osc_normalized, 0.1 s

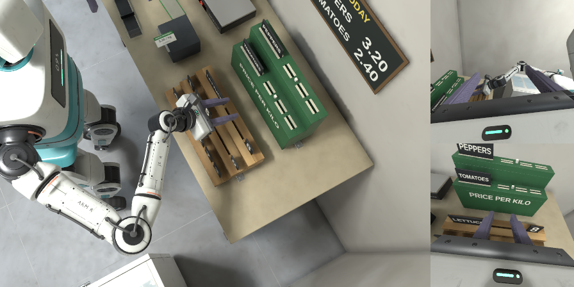R 576 -80 148, 76 29 -59, 35 -94 0, 47. L 336 80 516, 30 -93 -19, -87 -36 35, 128. Base. Camera 460 -500 1312, 5 26 -96, 99 -13 2

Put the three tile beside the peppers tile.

[-0.058, -0.119, -0.042, -0.006, 0.009, 0.001, 0.27, 0.000, 0.000, 0.000, 0.000, 0.000, 0.000, -1.00, 0.000, 0.000, 0.000]
